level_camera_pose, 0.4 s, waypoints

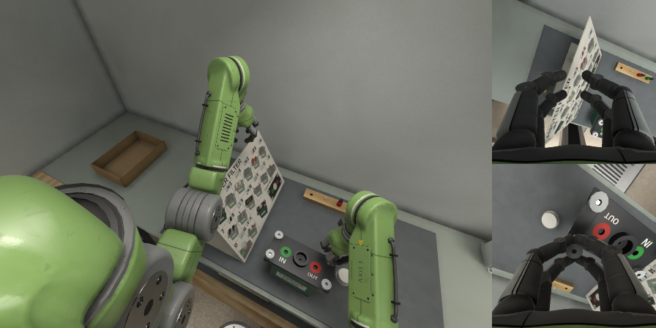R 264 658 232, 1 100 0, -100 1 -6, 0, tips 19 -6 146, 18 7 146, -18 7 146, -18 -6 146. L -15 462 550, 10 94 32, 99 -6 -13, 22, tips 19 19 147, 18 -19 146, -18 -19 147, -18 19 146. Base. Camera 1645, 0 74 67, 100 0 0
R566665308501600500400501494000t500500500i500500500m500500500r500500500 L496616387510594532599494487022t500500500i500500500m500500500r500500500 B500500500

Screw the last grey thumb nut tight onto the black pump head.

R566668306501600500400501494000t499505498i500494498m501495498r501505498 L496616388510594532599494487022m500499500
